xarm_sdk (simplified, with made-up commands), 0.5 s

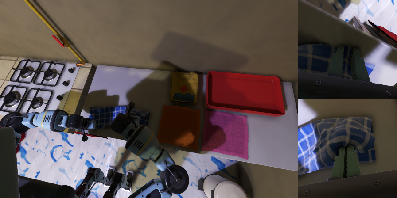R 522 -256 126, 34 0 -94, 0 -100 0, 2. L 438 26 14, 1 0 -100, -22 97 0, 15. Base. Camera 370 -456 898, 33 15 -93, 16 -98 -11
right.set_servo_cartesian([521.9, -256.2, 126.0, -179.9, -20.1, -0.1])
right.set_gripper_position(17)
left.set_servo_cartesian([437.8, 26.4, 13.8, -179.9, 0.3, -167.1])
left.set_gripper_position(117)
base.move(0.0, 0.0, 0.0)

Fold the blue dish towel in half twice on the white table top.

right.set_servo_cartesian([522.1, -256.0, 125.6, -179.9, -20.1, -0.2])
right.set_gripper_position(23)
left.set_servo_cartesian([437.7, 26.8, 10.3, -179.9, 0.2, -167.1])
left.set_gripper_position(73)
base.move(0.1, -0.1, 0.0)
